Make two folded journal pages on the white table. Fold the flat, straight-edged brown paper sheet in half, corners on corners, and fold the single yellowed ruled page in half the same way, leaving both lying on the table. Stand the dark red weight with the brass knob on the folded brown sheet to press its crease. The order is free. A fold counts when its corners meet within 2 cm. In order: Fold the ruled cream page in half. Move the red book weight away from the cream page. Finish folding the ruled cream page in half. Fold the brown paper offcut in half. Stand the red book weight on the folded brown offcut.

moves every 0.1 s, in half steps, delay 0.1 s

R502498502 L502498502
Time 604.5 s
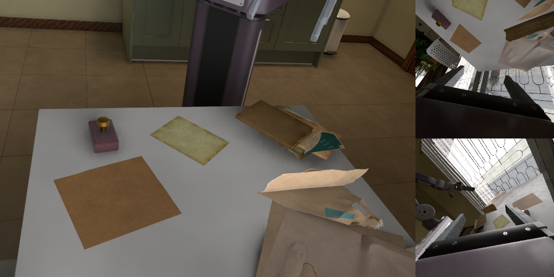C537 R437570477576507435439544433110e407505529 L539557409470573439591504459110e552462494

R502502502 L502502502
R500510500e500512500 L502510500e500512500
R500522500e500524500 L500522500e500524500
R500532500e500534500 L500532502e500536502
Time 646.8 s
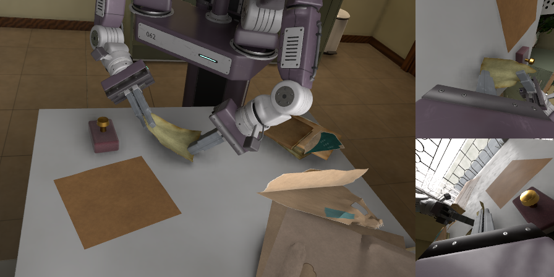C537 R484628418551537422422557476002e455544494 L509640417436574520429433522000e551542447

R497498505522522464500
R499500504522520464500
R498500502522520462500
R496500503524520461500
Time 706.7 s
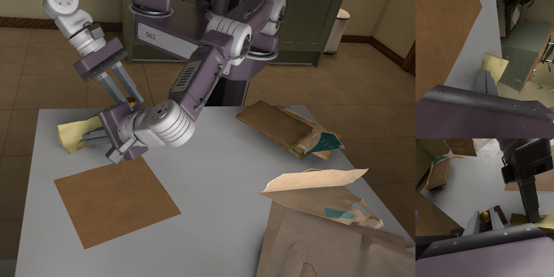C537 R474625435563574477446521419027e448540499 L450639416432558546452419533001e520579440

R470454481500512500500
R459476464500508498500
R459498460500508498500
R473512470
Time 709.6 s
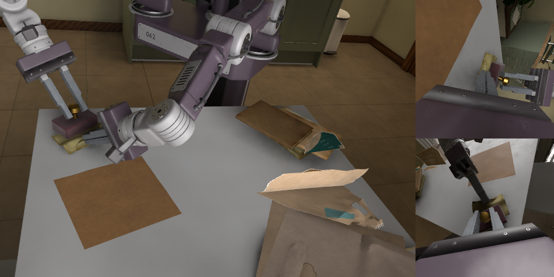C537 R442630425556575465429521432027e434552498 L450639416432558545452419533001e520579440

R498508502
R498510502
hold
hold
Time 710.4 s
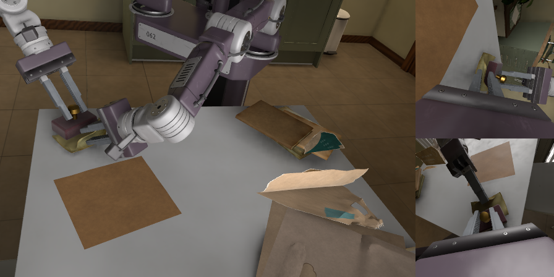C537 R442630425556575465429521432027e434552498 L449637416433558545452419533018e520578441

L511484494500494500500
L519484491500492500500
L523484490500490500500
L523484492498492500500
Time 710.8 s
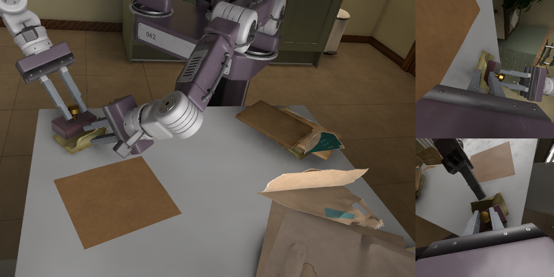C537 R442630425556575465429521432027e434552498 L452634415431558542450419531022e522572441

hold
L504496499500498498503
L500500502
hold
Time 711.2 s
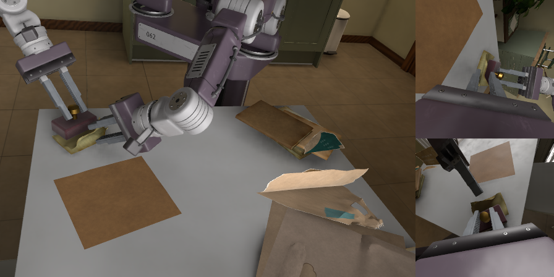C537 R442630425556575465429521432027e434552498 L455633414430559540449419529025e524566441

hold
hold
L493498495500494500487
L485496486500486500475
L474496480500480500500
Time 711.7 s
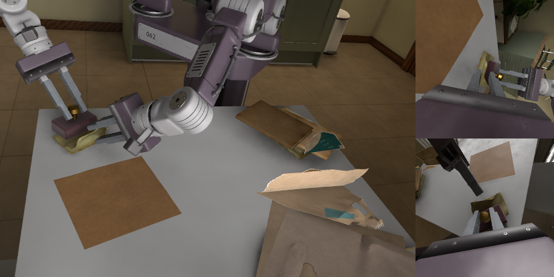C537 R442630425556575465429521432027e434552498 L454633413429559538448419528007e524566441

L462500480500476498500
L453506486499476496500
L452512492497480494500
L463518498497486496500
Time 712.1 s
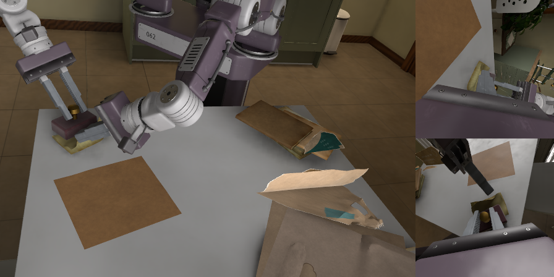C537 R442630425556575465429521432027e434552498 L446633409425560526443420519000e521563443

L476522504498492500500
L489522504500496500500
R501506504 L496520503
R501496504 L498510502
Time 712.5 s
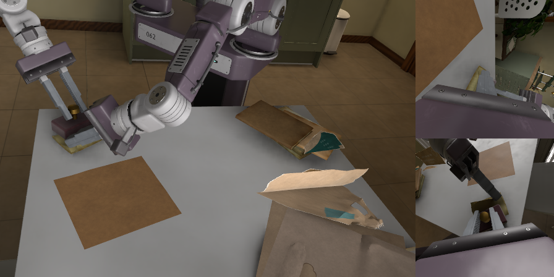C537 R442630425556575465429521432027e434552498 L441638409424561521441421516000e518564444

R503484506
R510470508 L500498502
R514458512
R517456513
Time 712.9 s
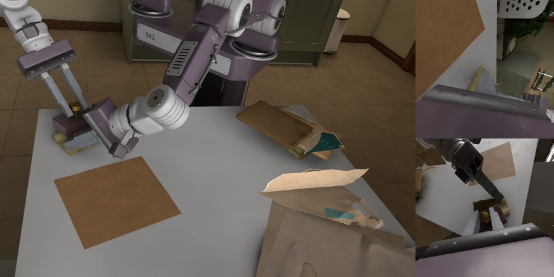C537 R443628425556575465429521433027e435550499 L441639409424561521441421516000e518564444

R517460513
R512474508
hold
hold
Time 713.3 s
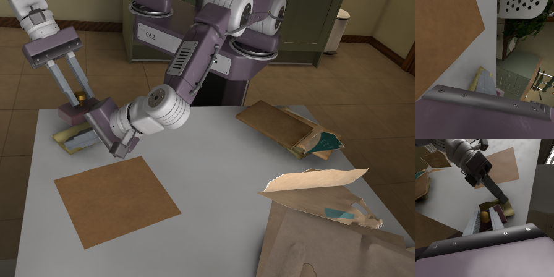C537 R446622427556576465429521433027e438544501 L441639409424561521441421516000e518564444

hold
R501492504
hold
L503498504
hold
L503498504
hold
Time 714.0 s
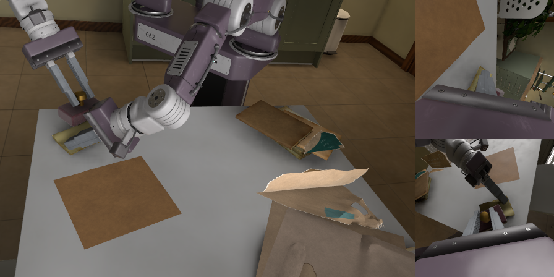C537 R446622427556575465429521433027e438544501 L441639409424561521441421516000e518564444

hold
R513490502 L501500504
R526488500 L501502504
R538490495 L503502504
R539494493
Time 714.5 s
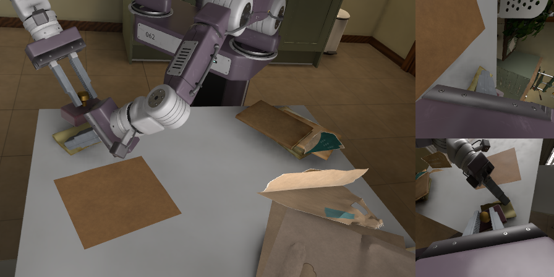C537 R448622427556575465429521433027e439543501 L441639409424561521441421516000e518564444

R535502492
R527508493
R522514496
R514518498
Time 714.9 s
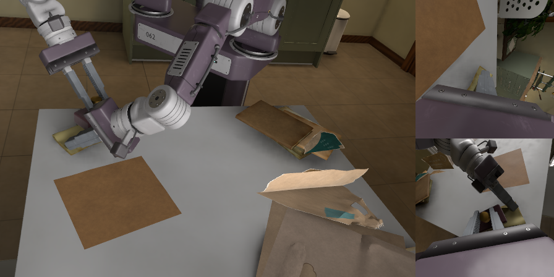C537 R456623424556575465429521433027e443542500 L441639409424561521441421516000e518564444

R510520500
R506518501
R504516501
R502512502
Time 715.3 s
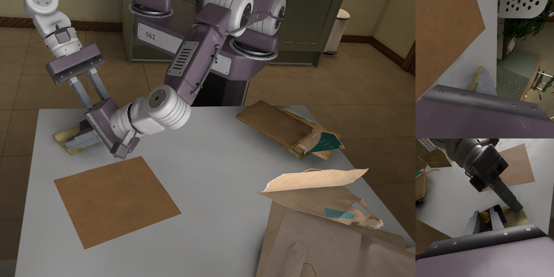C537 R458629424556575465429521433027e443544498 L441639409424561521441421516000e518564444

R501508504
R501508504
hold
L500502502500500500500
